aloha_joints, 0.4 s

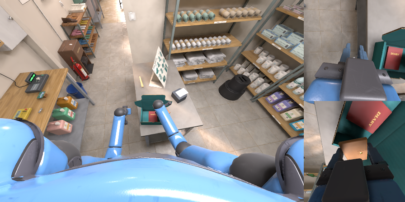R joints -28 11 85 -15 -92 -106, 495 -62 110, 18 -19 -97, 73 68 0, 77. L joints 4 -7 102 0 -63 -1, 508 245 114, 53 3 -85, 6 -100 0, 26. Torso joints 817. Base. Camera 100 4 929, 54 3 -84, 6 -100 0
[0.072, -0.123, 1.772, 0.008, -1.094, -0.017, 0.28, -0.482, 0.190, 1.478, -0.255, -1.598, -1.856, 0.82, 0.817, 0.000, 0.000, 0.000]

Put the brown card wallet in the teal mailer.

[0.071, -0.123, 1.772, 0.007, -1.094, -0.016, 0.28, -0.555, 0.168, 1.508, -0.187, -1.492, -2.368, 0.72, 0.817, 0.000, 0.000, 0.000]
